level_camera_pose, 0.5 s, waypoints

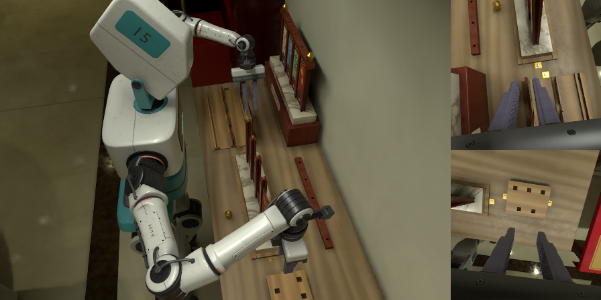R 105 933 417, 0 100 0, 15 0 -99, 40. L 48 1071 1147, 7 90 -43, -99 0 -14, 25. Base. Camera 2029, -4 76 65, 100 6 0
R526733354500600500515500401040 L512768537507590457401500486025 B500500500

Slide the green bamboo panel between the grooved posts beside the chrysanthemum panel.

R526733354500600501515501401040 L512779537506590457401500486025
